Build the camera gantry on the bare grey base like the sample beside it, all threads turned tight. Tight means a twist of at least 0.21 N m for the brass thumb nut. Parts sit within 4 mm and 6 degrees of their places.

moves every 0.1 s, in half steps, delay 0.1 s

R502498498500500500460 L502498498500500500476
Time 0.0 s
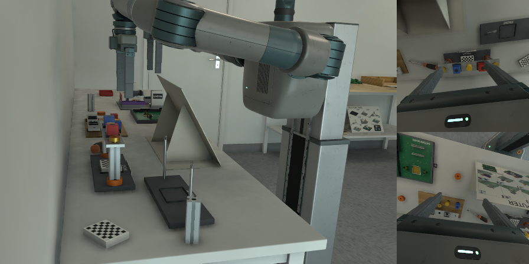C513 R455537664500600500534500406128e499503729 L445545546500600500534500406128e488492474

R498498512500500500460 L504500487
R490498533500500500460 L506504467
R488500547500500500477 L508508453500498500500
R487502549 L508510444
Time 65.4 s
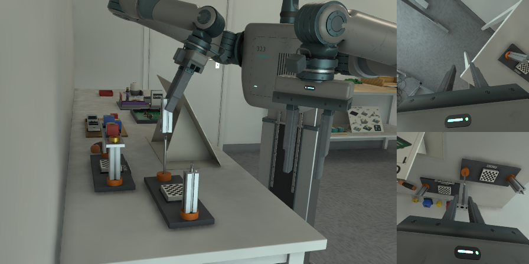C513 R479550521460591487531500405030e441475582 L550558421500600501414500550044e624503461

R502504502
R502508502502500502500
R502510502
R500512502
R500512502
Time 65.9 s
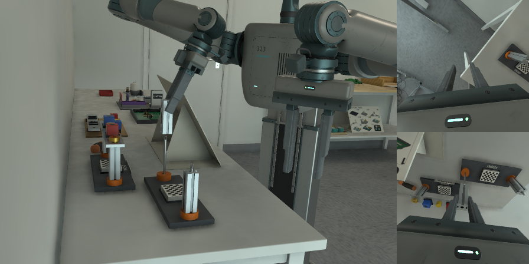C513 R480552521460591487531500405030e441475581 L550558421500600501414500550044e624503461

R500512502
R499512504
R499510504
hold
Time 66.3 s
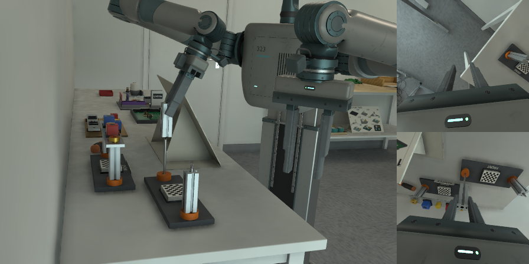C513 R480554520459590487531501405030e441477580 L550558421500600501414500550044e624503461

hold
R502500502
hold
hold
hold
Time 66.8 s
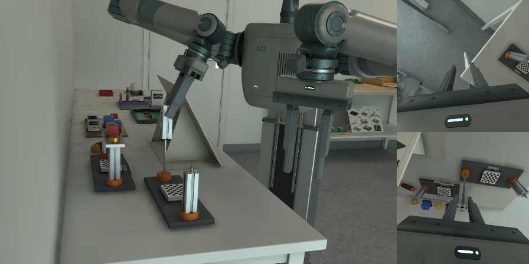C513 R480555521459590487531501405030e441478580 L550558421500600501414500550044e624503461

R500516502e498508498
R500534502e497520493
R500558502e496536487
R502576502e495550483 L499496504
R502588502e495558481
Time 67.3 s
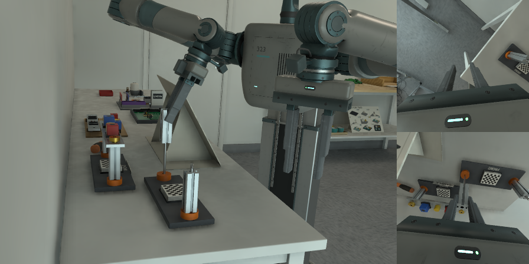C513 R480559520459590487531501405030e441480579 L550558421500600501414500550044e624504461

R501590504e495562483
R501586504e497562483
R501576504e498556486
R502558502e500542488
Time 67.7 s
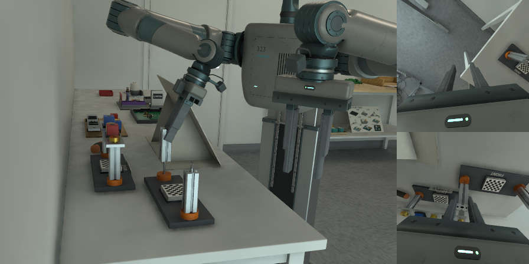C513 R480573520459590487531501405030e440489576 L550558422500600501414500550044e624503461

R500540502e499528494
hold
hold
hold
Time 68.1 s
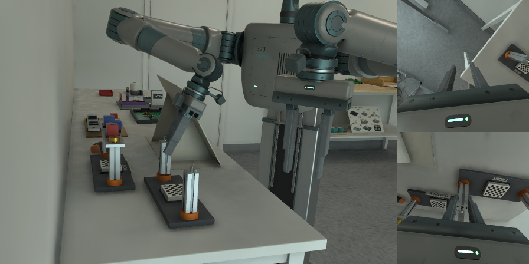C513 R480581520459590487531501405030e440494575 L550558422500600501414500550044e624503461

hold
hold
R502500502500500500515
hold
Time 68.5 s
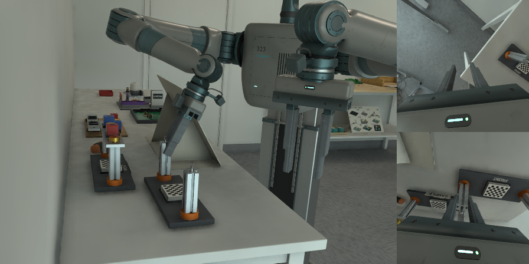C513 R480582520459590487531501405032e440494575 L550558422500600501414500550044e624503461

hold
hold
R499486504
R499464504
R499430504
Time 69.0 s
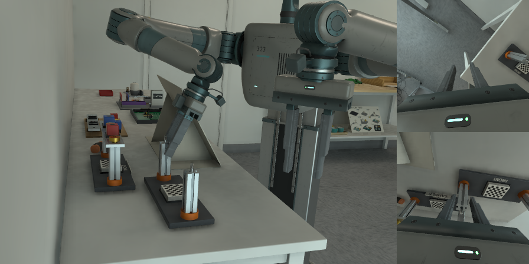C513 R480582520459590487531501405045e441494575 L550558422500600501414500550044e624503461

R499396504
R494382513498502500500
R482386531
R467410559498506498514
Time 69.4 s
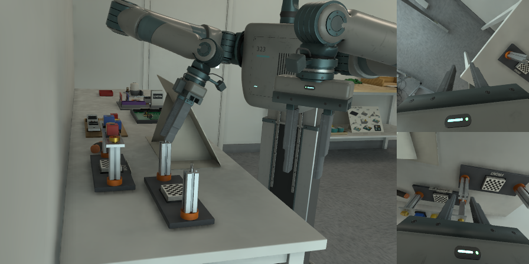C513 R479569521459590487531500405045e440486578 L550558422500600501414500550044e624503461

R448436588499510496500e457464598
R436462613499518496500e445480618
R427484625497524493500e440498634
R426500633497530491500e440514644
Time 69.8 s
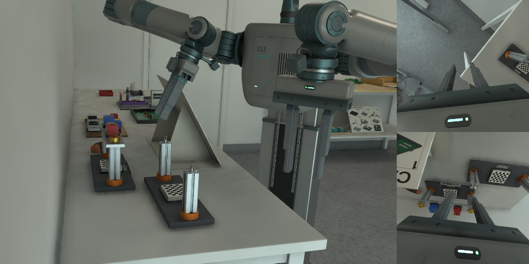C513 R473557532460591488527499404059e434478592 L550558422500600501414499550044e624503461

R426508635496536489500
R425510637496540489500
R425512637496542489500
R427512638496542489500
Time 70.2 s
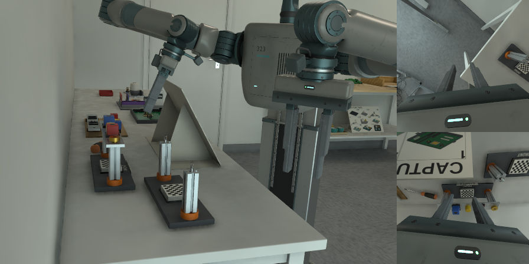C513 R461557552464593492509495401059e425481616 L550558422500600501414500550044e624503461

R428512636496542489500e483544682
R428512636494542489500e501544683
R428512636494542489500
R428512636496542489500
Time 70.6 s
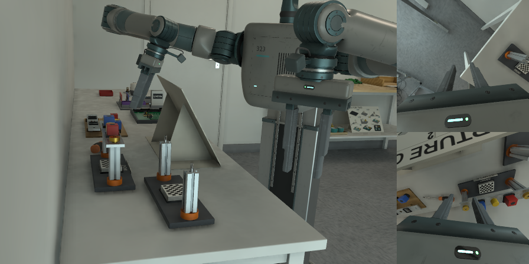C513 R449559573468595497486492401059e421488645 L549558422500600501414500550044e624503461

R428512634496542489500
R428512634496542489500
R428512634495542491500
R428512634495542491500
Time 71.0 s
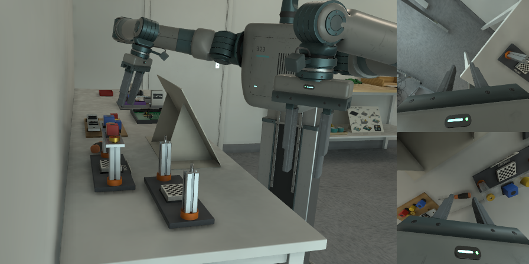C513 R437561594475597501464491407059e426498674 L549558422500600501414500550044e624504461

R428512634495542491500
R428512634496542489500
R428512634494542489500e579560607
R430512634494542489500e576556590
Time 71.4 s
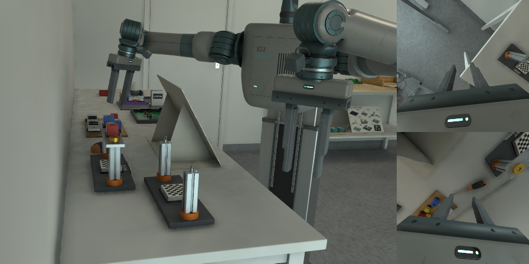C513 R426563612480598503445491417059e437509698 L549558422500600501414500550044e624504461

R430512632495542491500e571552579
R430512632495540491500e566546564
R428510632495540491500e559522557
R428510632496542489500e552500550
